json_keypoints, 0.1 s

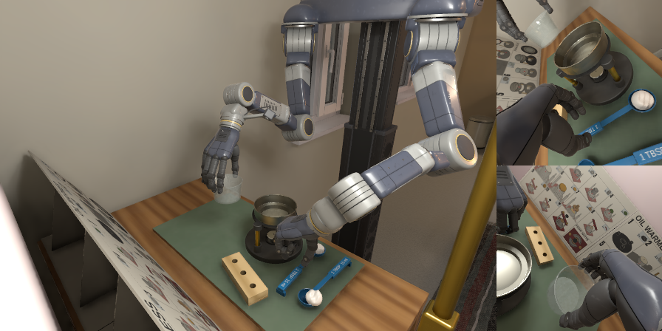R 541 -74 1009, 2 0 -100, 92 39 2, 81, tips 16 0 125, 21 96 126, 4 96 125, -12 92 122, -28 94 108. L 538 166 896, 0 -1 -100, -11 99 -1, 29, tips 15 -25 125, 23 -69 125, 6 -69 125, -10 -40 66, -22 -39 59. Base. Camera 971 484 1364, -62 -67 -41, -73 68 -2
{"right": {"points": [538.6, -73.8, 1128.6, 493.9, -93.4, 1007.8, 587.2, -54.2, 1009.4], "thumb": [15.6, -0.1, 125.2], "index": [21.0, 96.0, 125.7], "middle": [3.9, 96.2, 125.5], "ring": [-12.3, 91.6, 121.7], "little": [-27.5, 93.5, 107.6]}, "left": {"points": [537.4, 166.6, 1015.9, 535.0, 190.4, 895.8, 540.5, 141.3, 896.1], "thumb": [14.7, -24.7, 124.7], "index": [23.2, -68.7, 125.2], "middle": [5.9, -69.4, 125.2], "ring": [-10.1, -40.1, 65.9], "little": [-21.8, -39.1, 59.2]}, "base": [0.0, 0.0, 0.000]}

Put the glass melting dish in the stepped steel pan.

{"right": {"points": [516.1, -30.7, 1145.0, 477.7, -47.3, 1024.5, 557.5, -13.7, 1025.6], "thumb": [14.8, 10.9, 126.2], "index": [20.7, 87.4, 126.7], "middle": [3.9, 94.5, 125.5], "ring": [-12.4, 91.4, 121.7], "little": [-27.7, 94.4, 107.7]}, "left": {"points": [537.3, 166.5, 1015.9, 534.9, 190.2, 895.8, 540.4, 141.3, 896.1], "thumb": [14.9, -25.1, 124.7], "index": [23.2, -68.3, 125.2], "middle": [5.9, -69.0, 125.2], "ring": [-10.2, -40.4, 65.7], "little": [-21.5, -39.2, 59.3]}, "base": [0.1, 0.0, 0.000]}
